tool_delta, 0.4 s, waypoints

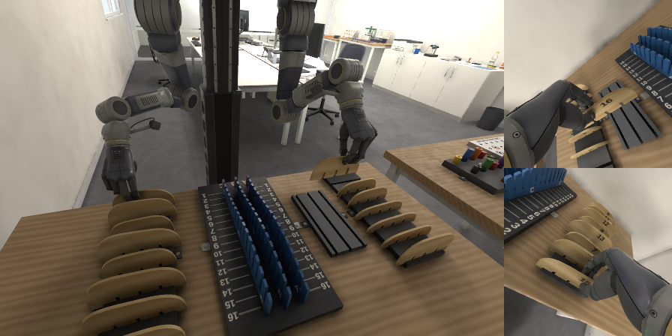R -315 462 495, 1 100 -3, 32 -3 -95, 14, tips 15 32 125, 23 61 125, 6 61 125, -10 40 66, -21 39 59. L 288 332 541, 1 100 -2, -32 2 95, 1, tips 16 -39 124, 24 -55 125, 7 -55 125, -10 -42 57, -22 -42 51. Base. Camera 517, 4 58 82, 100 -6 0

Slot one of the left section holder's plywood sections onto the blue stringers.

R500500499500500500501t500500500i500500500m500500500r500500500l500500500 L573440501501501500499t501484494i498507497m498508496r501501501l500500500 B501500501
